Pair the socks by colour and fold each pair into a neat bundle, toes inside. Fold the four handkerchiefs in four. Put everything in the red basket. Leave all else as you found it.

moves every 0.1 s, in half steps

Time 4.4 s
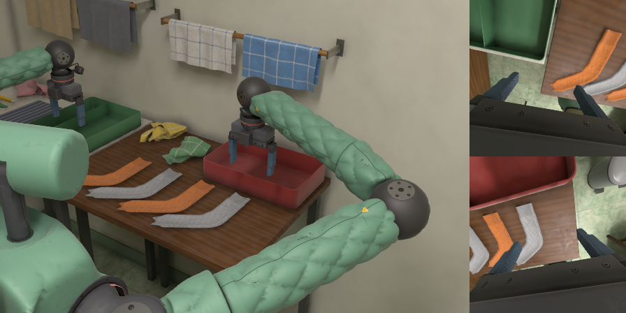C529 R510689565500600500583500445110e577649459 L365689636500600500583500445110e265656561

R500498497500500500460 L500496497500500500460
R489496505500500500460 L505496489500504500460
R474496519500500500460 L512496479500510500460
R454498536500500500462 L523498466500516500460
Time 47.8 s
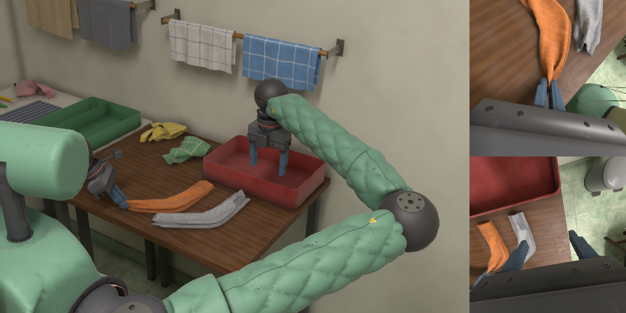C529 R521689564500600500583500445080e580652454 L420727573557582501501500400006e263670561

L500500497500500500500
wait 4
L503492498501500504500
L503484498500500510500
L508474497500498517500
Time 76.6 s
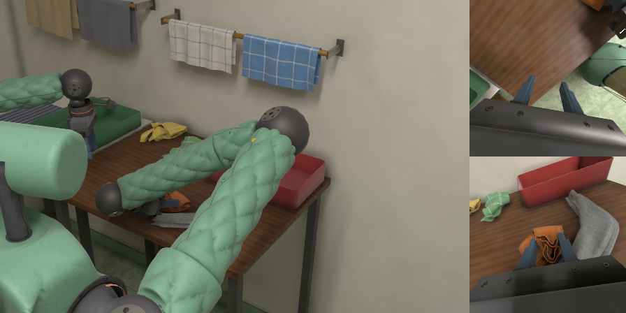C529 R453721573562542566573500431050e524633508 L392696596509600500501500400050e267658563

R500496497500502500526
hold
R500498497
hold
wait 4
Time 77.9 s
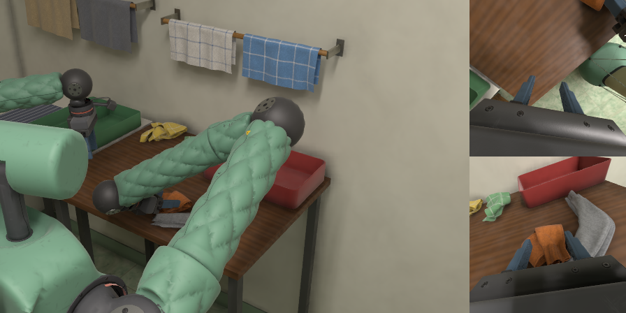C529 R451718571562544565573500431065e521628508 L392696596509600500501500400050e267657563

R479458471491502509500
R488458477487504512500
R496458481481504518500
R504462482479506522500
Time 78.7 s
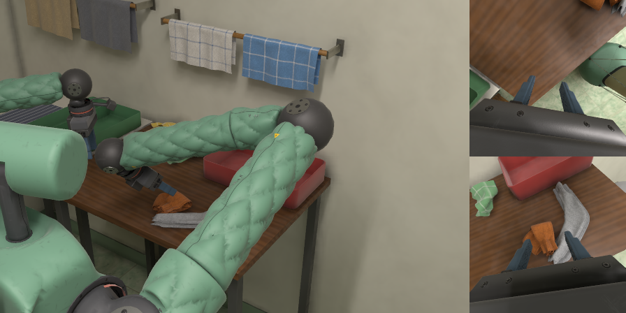C529 R451703562550573546567501426065e535624497 L392696596509600500501500400050e267658563

R514480485488504511500
R507488493495502506500
R502494496
hold
hold
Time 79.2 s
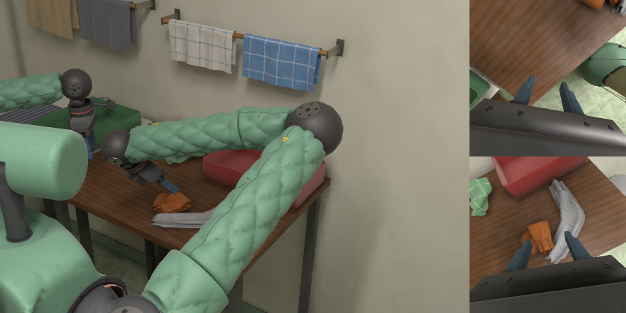C529 R452702561548577543566500425065e539624494 L392696596509600500501500400050e267658563

R496508498503496498493
R490522500507492493500
R485536503512486489500
R482544506515480487500
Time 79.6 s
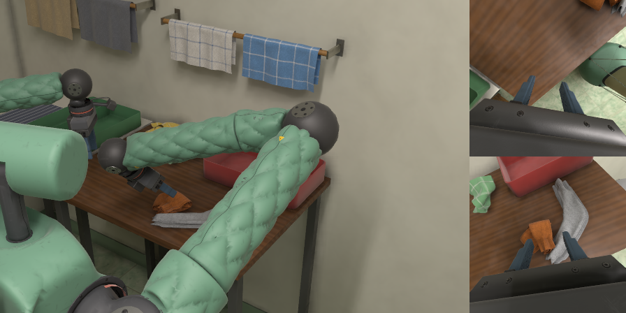C529 R451706562549572549570501429058e537625496 L392696596509600500501500400050e267658563

R486546505515478487500
R491544504515478487500
R495540504512484489500
R500538503510488493500
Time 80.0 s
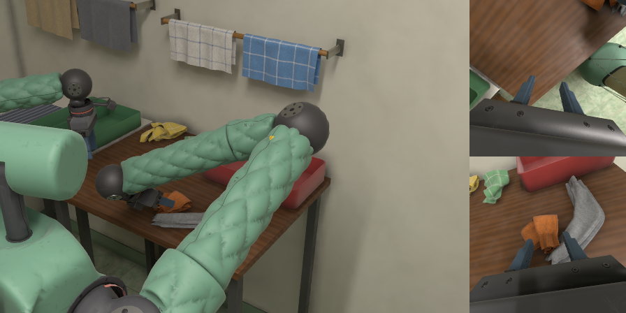C529 R448716563547562563580500440058e533628500 L392696596509600500501500400050e267658563

R504534505508492494500
R507532507506494495500
R507524507505496496500
R506514505502496499500
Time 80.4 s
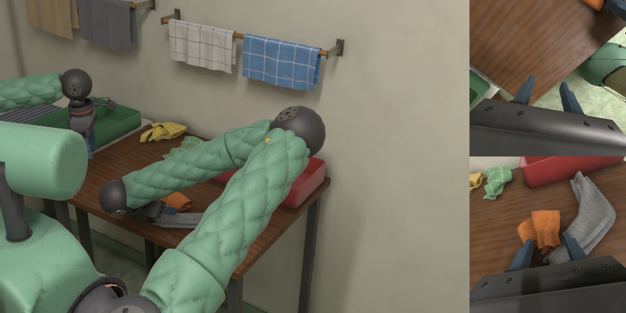C529 R450723565546558567583500444058e532631502 L392696596509600500501500400050e267658563

hold
R502500499
hold
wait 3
R500496497502500499495
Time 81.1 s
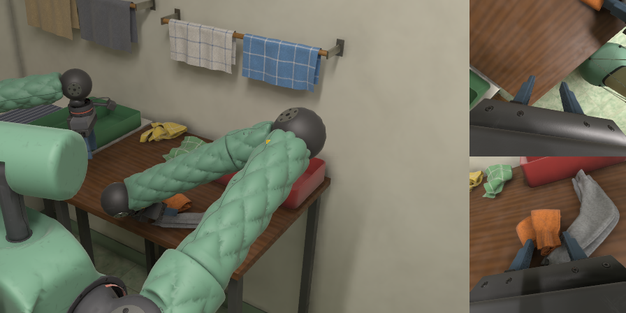C529 R450724566545558568583500445058e532631502 L392696596509600500501500400050e267658563

hold
hold
hold
R500498497501500502495
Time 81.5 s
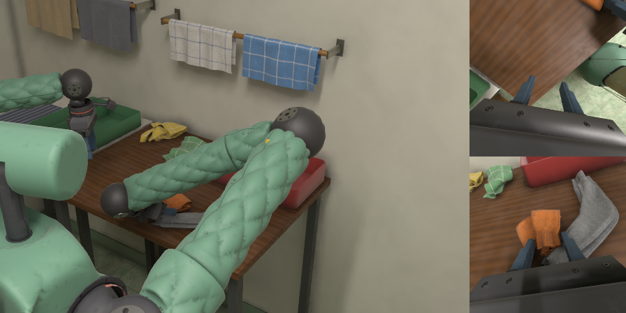C529 R450724566546557568583500445053e532631502 L392696596509600500501500400050e267658563

hold
R500496497500500500495
hold
R499496498500500500495
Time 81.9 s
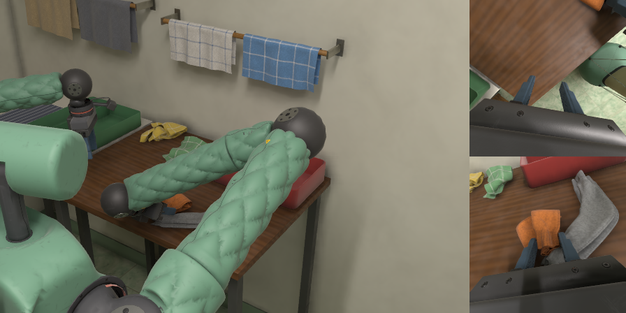C529 R450724566545557568583500445043e532631502 L392696596509600500501500400050e267658563

hold
R500498497500500500495
hold
R500498497500500500495
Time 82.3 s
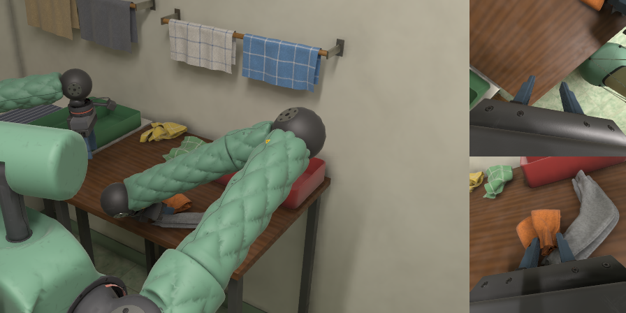C529 R450724566545557568583500445033e532631502 L392696596509600500501500400050e267658563

hold
R500498497500500500495
hold
R500496497500500500495
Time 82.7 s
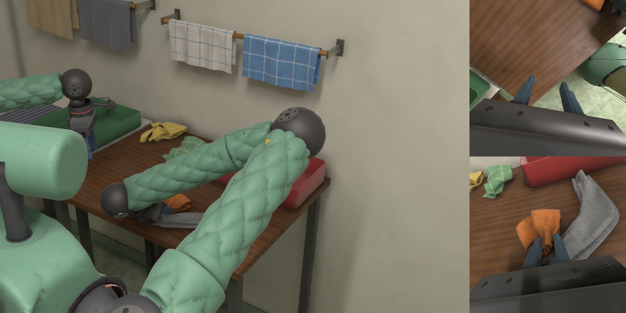C529 R450724566545557568583500445023e532631502 L392696596509600500501500400050e267658563

hold
R500496497500500500495
hold
R500498497501500502496
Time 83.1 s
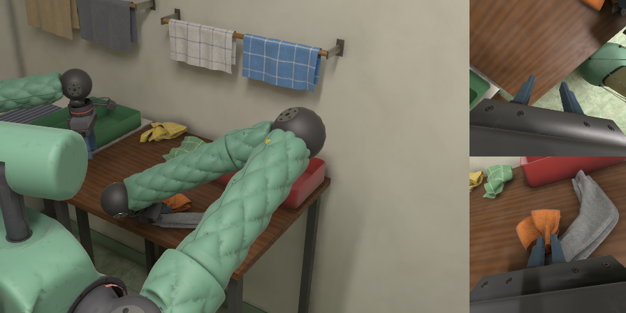C529 R450724566545557568583500445013e532631502 L392696596509600500501500400050e267658563

hold
R500498497500500500497
hold
hold
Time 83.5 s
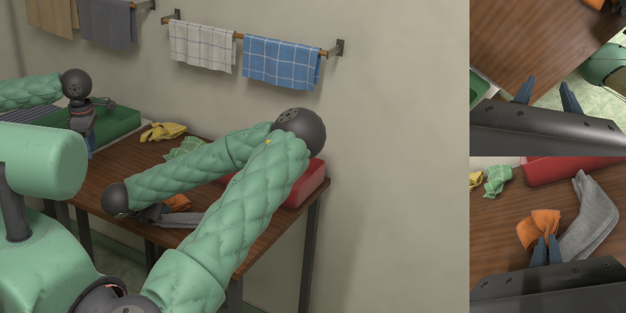C529 R450724566545558568583500445007e532631502 L392696596509600500501500400050e267658563

hold
R502496499500500500497
hold
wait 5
R499490498498502501500
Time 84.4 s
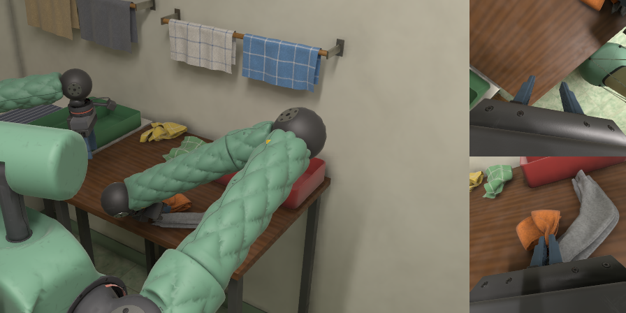C529 R450724566545558568583500445006e532631502 L392696596509600500501500400050e267658563

R500482500497504502500
R502472503495508504500
R504470505494510505500
R503468508493512507500
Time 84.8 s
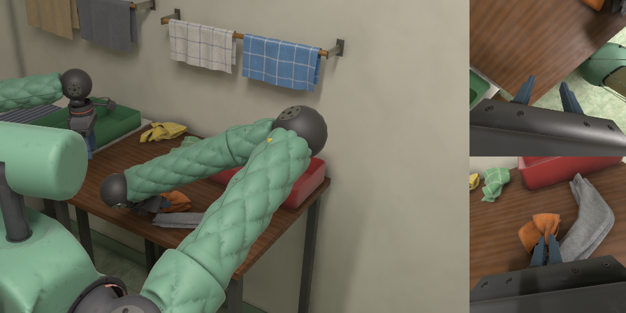C529 R450720567547561564581500441006e533630501 L392696596509600500501500400050e267658563

R503470510491512509500
R504474512491514509500
R506476515491518509500
R506478518491520509500
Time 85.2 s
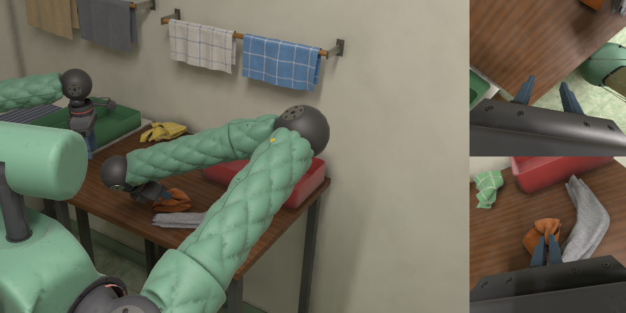C529 R451715570549568555574501433006e534629500 L392696596509600500501500400050e267658563

R508478521491520509500
R508482524491520509500
R508482524493520510500
R505488521493516507500
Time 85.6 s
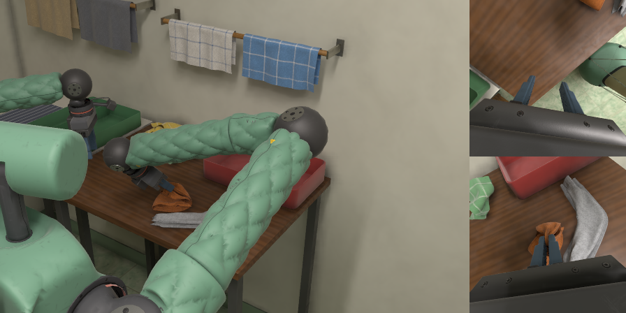C529 R452711575551574543564501423006e533631501 L392696596509600500501500400050e267658563

R505490516495510506500
R503494508497506502500
hold
hold
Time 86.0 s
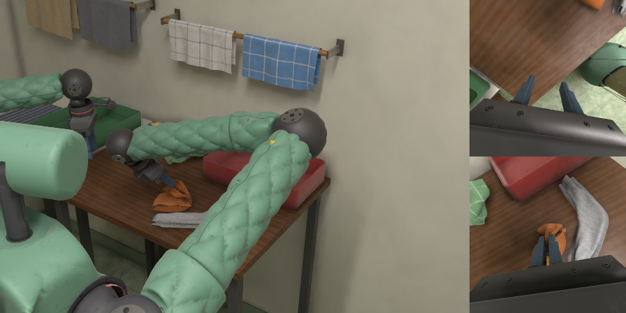C529 R453711577552577538559500420006e533632502 L392696596509600500501500400050e267658563

hold
R498498497503504498500
R493500497505510494500
R489502495508516487500
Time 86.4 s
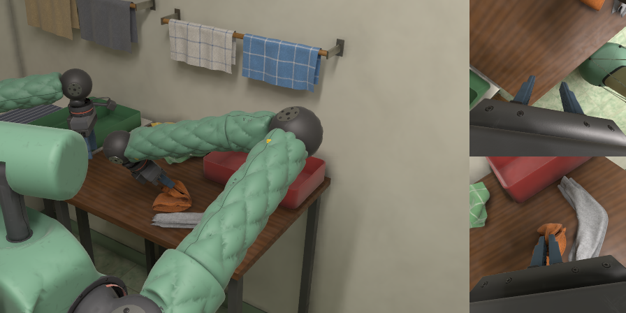C529 R452711577556574537556500417006e531631503 L392696596509600500501500400050e267658563

R488506494508520484500e432476532
R488508494510522483500e415456529
R489508495510522483500e408450527
R489512495508522484500e403456526
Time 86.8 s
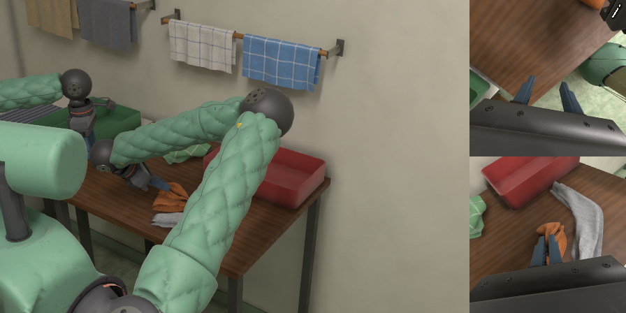C529 R450713577570564532543500409006e515622508 L392696596509600500501500400050e267658563

R491514494507522485500e404464525
R494518495507522485500e408472522
R494520495505520486500e423496526
R494518495505516489500
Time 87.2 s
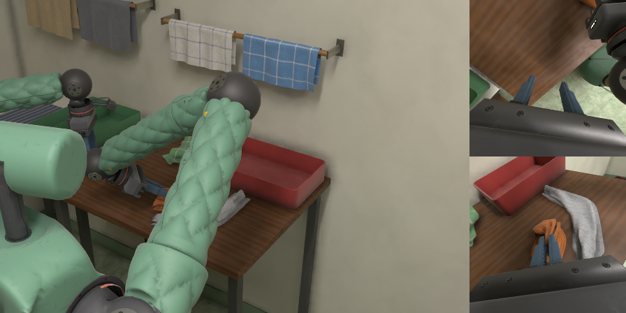C529 R448718576580555524529500404006e497616512 L392696596509600500501500400050e267657563

R496514495503510493500
R499506496502506496500
hold
hold
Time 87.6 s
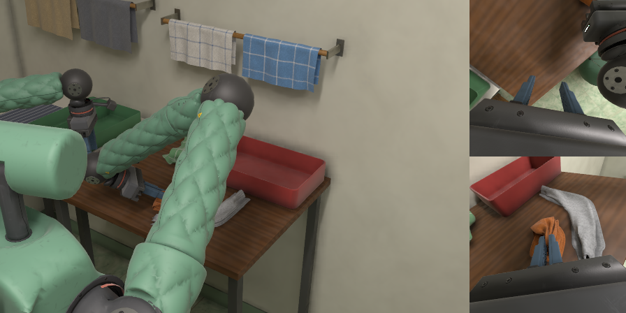C529 R448719576582553521525500403006e494617514 L392696596509600500501500400050e267657563

hold
hold
hold
R502498499500500500540
R500498497500500500540
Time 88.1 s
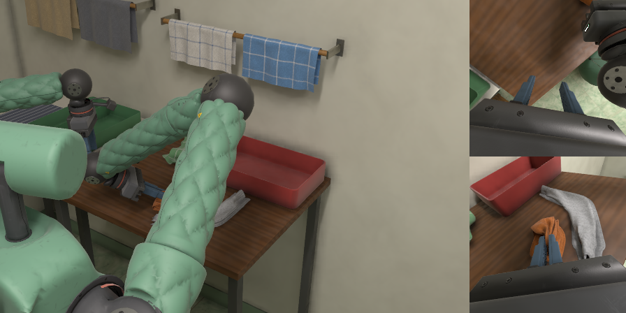C529 R448720576582553522525500403006e494617514 L392696596509600500501500400050e267657563

R500496497500500500540
R500496497500500500537
hold
hold
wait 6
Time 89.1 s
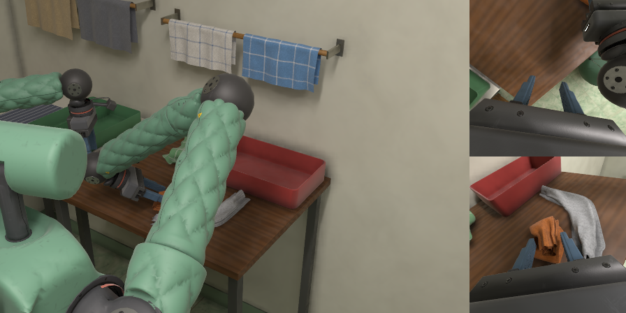C529 R448719576582553521525500403050e494617514 L392696596509600500501500400050e267657563

R495484496501500504500
R491470494499500508500
R493456493497500512500
R494450492496500518500
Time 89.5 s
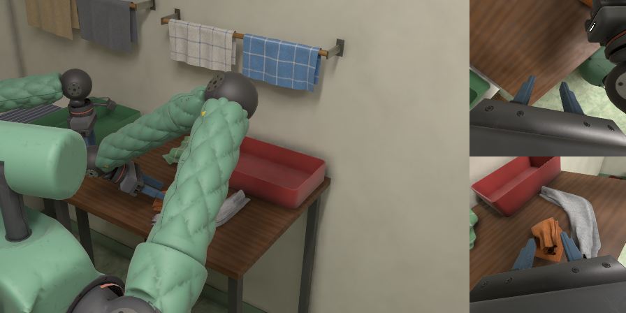C529 R446715576579557521526500403050e497615512 L392696596509600500501500400050e267657563

R499448488494502526500
R505454486492500530500
R513460483492500530500
R516464481492500530500
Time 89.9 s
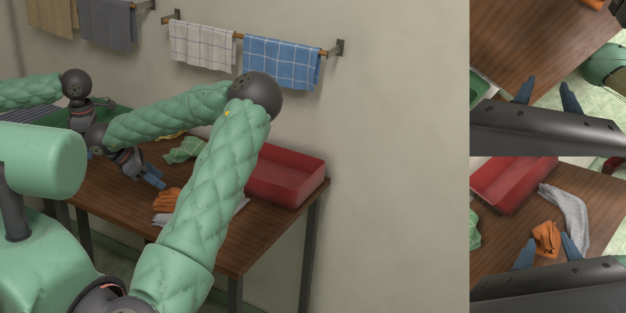C529 R447706574568571518525500403050e511613506 L392696596509600500501500400050e267657563

R516472481493500525500
R513482483496500518500
R507490490497500510500
hold
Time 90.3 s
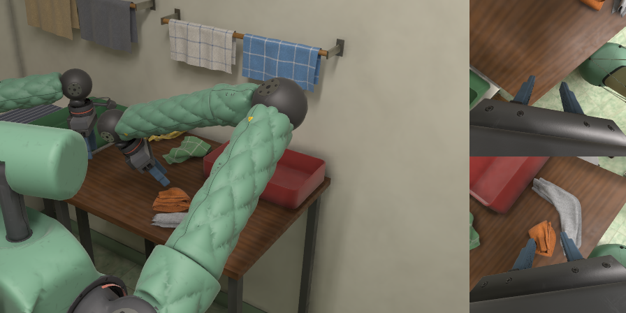C529 R450702571556582515525500403050e521614501 L392696596509600500501500400050e267658563

hold
hold
R503500500500502507537
R504502505498504514500
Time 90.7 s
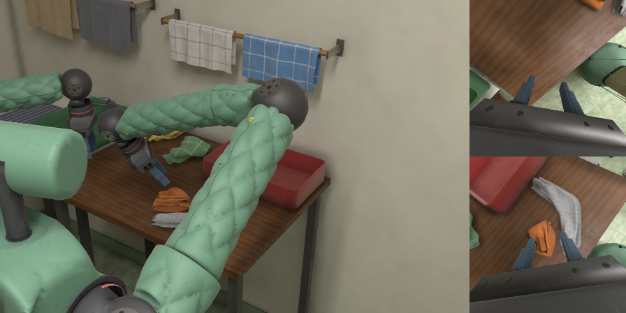C529 R450702571554583514525500403050e522615500 L392696596509600500501500400050e267657563

R504508509495504524500
R504512512494506529500
R504518512495506534500
R504522512495506534500
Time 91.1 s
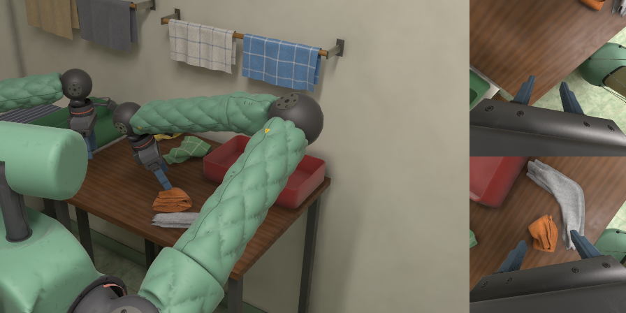C529 R450705574538592509521501402087e531623499 L392696596509600500501500400050e267657563

R503528510493506532500
R501530509492506533500
R501536509495504534500
R503542508496502532500e539570496
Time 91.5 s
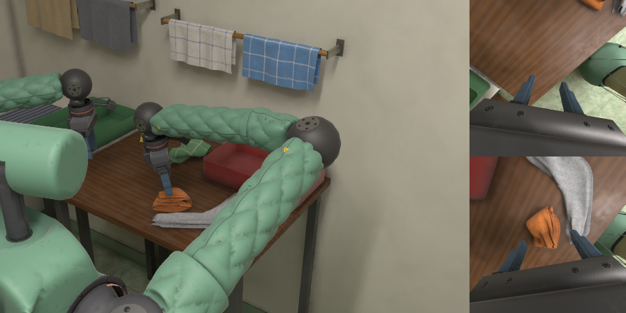C529 R451712576515599503517500401087e541636498 L392696596509600500501500400050e267658563

R504550505496502528500e532570499
R503550500495500521500
R499550498498500511500
R499546498
